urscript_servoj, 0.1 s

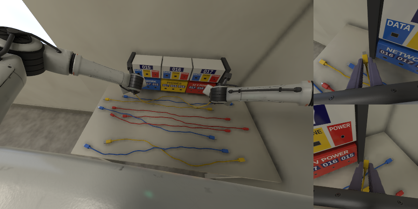R joints 92 35 -125 98 36 -70 121, 607 -287 93, 63 -37 -68, -53 -85 -3, 15. L joints 94 26 -126 95 -134 71 -57, 599 238 89, 57 36 -74, 57 -82 3, 15. Torso joints 365. Base. Camera 142 10 574, 58 8 -81, 14 -99 0
servoj([1.6075, 0.6031, -2.1861, 1.7024, 0.6264, -1.2236, 2.1083]) # right
rq_move(226) # right
servoj([1.6403, 0.4621, -2.1972, 1.6502, -2.3354, 1.2358, -0.9931]) # left
rq_move(226) # left
set_torso([0.365])
set_base([0.000, 0.000, 0.0000])

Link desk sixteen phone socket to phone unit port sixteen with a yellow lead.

servoj([1.6039, 0.5372, -2.1863, 1.7502, 0.5946, -1.2254, 2.0953]) # right
rq_move(238) # right
servoj([1.7085, 0.4520, -2.1811, 1.7399, -2.3175, 1.2349, -1.0657]) # left
rq_move(238) # left
set_base([0.000, 0.000, -0.0002])
